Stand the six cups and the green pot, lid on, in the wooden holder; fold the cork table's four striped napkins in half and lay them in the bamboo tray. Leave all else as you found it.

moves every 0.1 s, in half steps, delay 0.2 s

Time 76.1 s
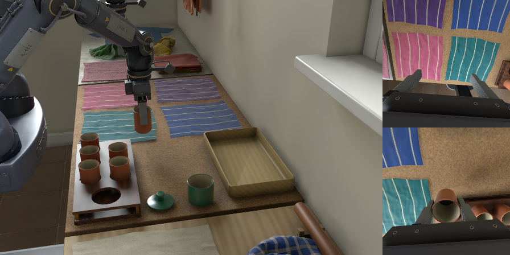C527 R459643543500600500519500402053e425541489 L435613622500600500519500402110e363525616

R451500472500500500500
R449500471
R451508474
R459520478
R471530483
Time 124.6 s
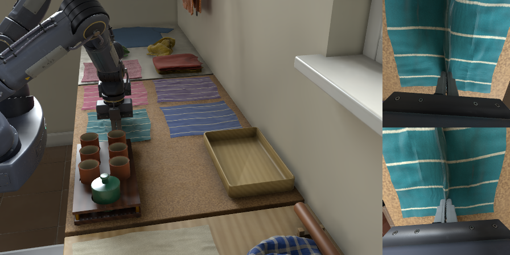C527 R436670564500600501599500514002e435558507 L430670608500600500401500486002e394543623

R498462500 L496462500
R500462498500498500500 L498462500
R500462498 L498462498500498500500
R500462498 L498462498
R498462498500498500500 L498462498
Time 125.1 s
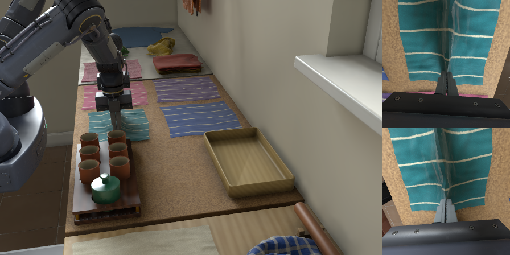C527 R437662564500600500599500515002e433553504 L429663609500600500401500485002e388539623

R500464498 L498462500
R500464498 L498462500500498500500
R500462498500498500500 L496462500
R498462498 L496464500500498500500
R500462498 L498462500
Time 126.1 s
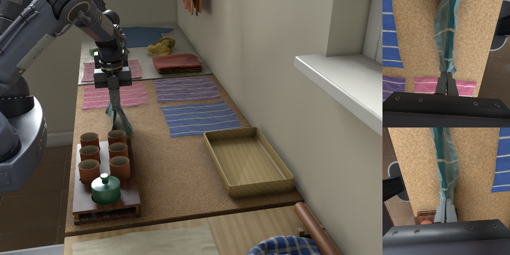C527 R438643564500600499598500518002e428545497 L429643609500600499402500482002e373531621

R516468501 L516466503
R520470501 L520470503
R522472501 L522472503
R524472503 L522472505
R522474503 L522474505
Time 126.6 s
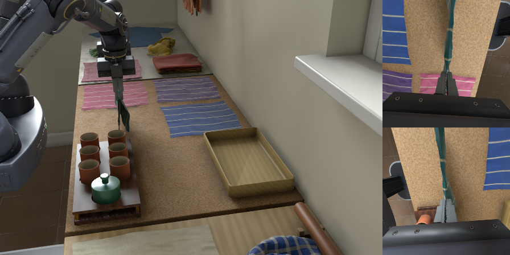C527 R441635565500600499598500519002e426543495 L433635609500600500402500481002e371529620

R518478503 L518478503
R514484501 L514484503500500500500
L506490500
R500496498
hold
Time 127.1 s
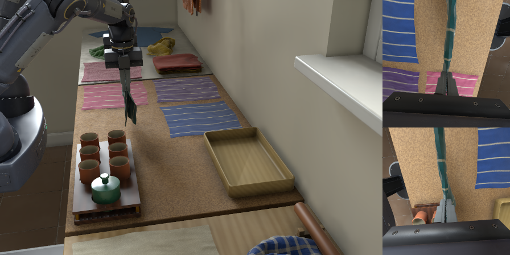C527 R447629566500600499598500519002e426543495 L438629611500600500402500481002e372529620

hold
hold
hold
hold
hold
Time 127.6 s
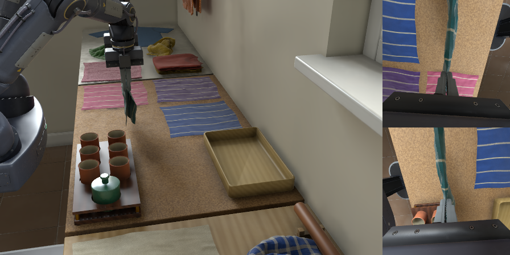C527 R447629566500600499598500519002e426543495 L438629610500600500402500481002e372529620

hold
hold
hold
hold
hold
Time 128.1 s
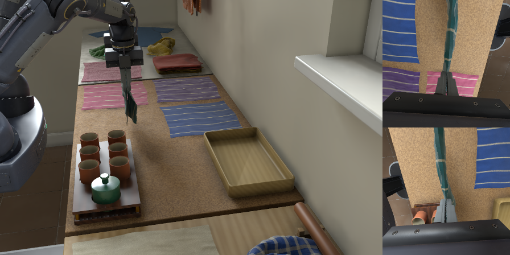C527 R447629566500600499598500519002e426543495 L438629611500600500402500481002e372529620

hold
hold
hold
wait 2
B503498500
B511490500
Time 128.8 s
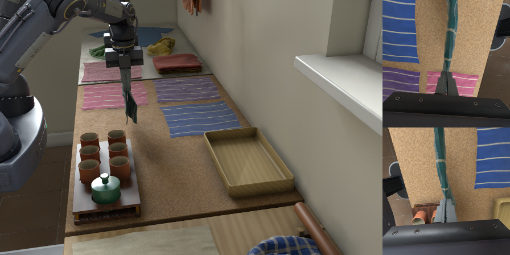C527 R447629566500600499598500519002e426543495 L438629610500600500402500481002e372529620

B523479500
B532471500
B533470499
B525476499
B512488500
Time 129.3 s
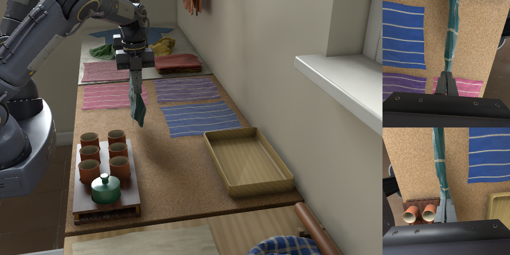C527 R459629559500600499598500519002e436543490 L450629603500600500402500482002e381530614

hold
hold
hold
hold
L502500498
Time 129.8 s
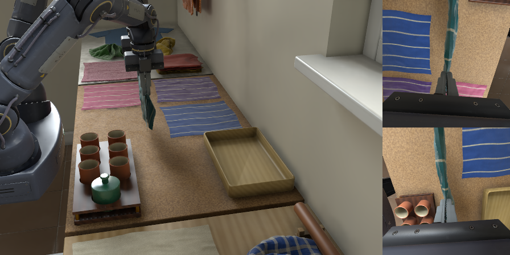C527 R463628556500600499598500519002e443543485 L454629600500600500402500481002e388529609

hold
hold
L498498498
hold
hold
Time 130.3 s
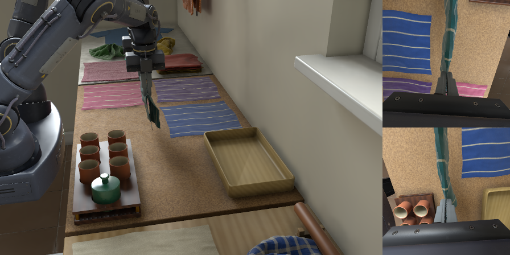C527 R464629556500600499598500519002e443543485 L455629600500600500402500482002e388529610

hold
hold
hold
hold
hold
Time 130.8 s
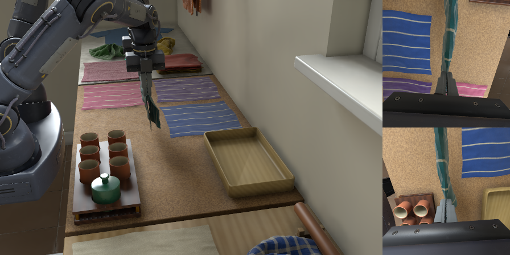C527 R464629555500600499598500519002e443543485 L455629600500600500402500482002e389529610

hold
hold
hold
hold
hold
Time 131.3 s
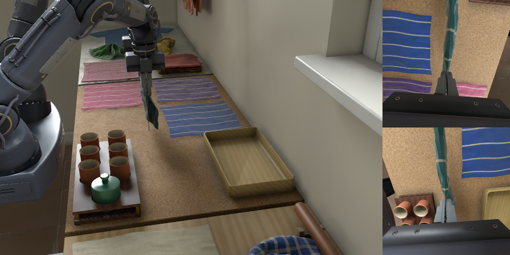C527 R464629556500600499598500519002e443543485 L455629600500600500402500482002e389529610

hold
hold
hold
hold
hold
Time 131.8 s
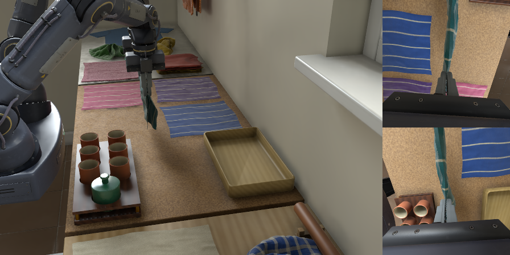C527 R464629556500600499598500519002e443543485 L455629600500600500402500482002e389529610

hold
hold
hold
hold
hold
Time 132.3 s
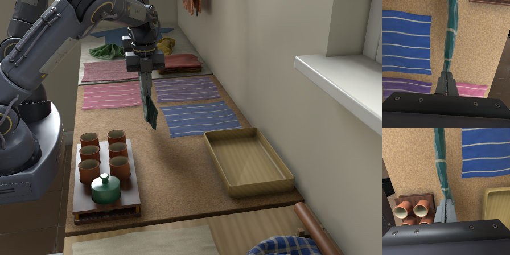C527 R464629556500600499598500519002e443543485 L455629600500600500402500482002e389529610

hold
hold
hold
R506498492 L506498492
R517498483500500498500 L517498485500500498500
R529500473500500496500 L527498473500500496500
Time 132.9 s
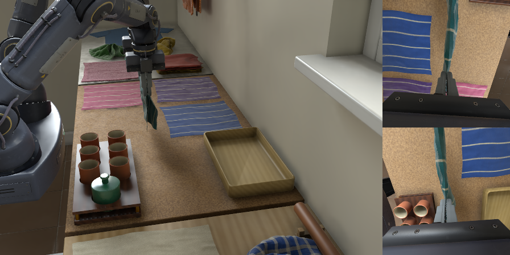C527 R464629556500600499598500519002e443543485 L455629600500600500402500482002e389529610

R536500466502500494500 L534498468502500494500
R538498464502500492500 L538500464502500492500
R540498462 L542498464502500492500
R540498464500500494500 L540498464502500494500
R542498464500500492500 L540498464500500494500
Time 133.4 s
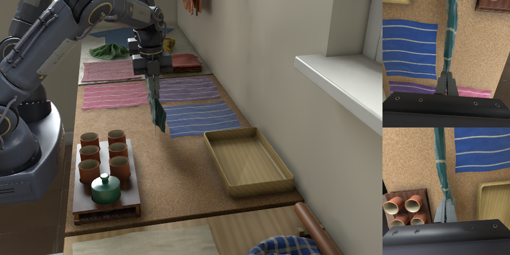C527 R471629549504600500598496519002e443543480 L463629594504600500402504482002e394531608

R540498464500500492500 L540498464500500494500
R540500464502500494500 L540498464500500492500
R540500464502500494500 L540498464502500492500
R540498464502500492500 L540498464502500494500
R540498464500500492500 L540500466502500494500
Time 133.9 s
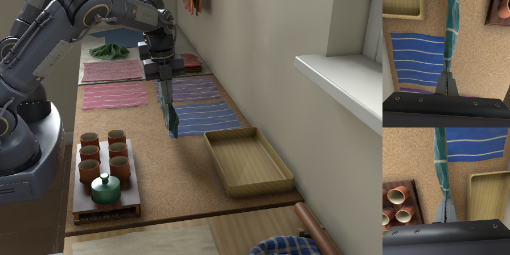C527 R482629540509600501598491519002e443542474 L473629585509600501402509482002e402533605

R540498464500500494500 L540500466500500492500
R540498464500500494500 L540498466500500492500
R540498464502500492500 L540498466500500494500
R540498464502500492500 L538498466502500494500
R538498466500500494500 L538498466502500492500
